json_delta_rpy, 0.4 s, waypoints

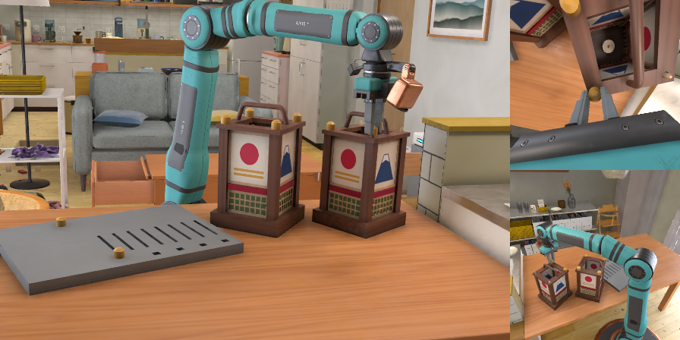R 643 251 267, 1 0 -100, -30 96 0, 21. Camera 1846 -696 519, -86 45 -24, 46 89 3

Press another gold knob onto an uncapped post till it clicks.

{"arm": {"position": {"x": 0.1, "y": 0.1, "z": -10.7}, "grip": 0.00}}
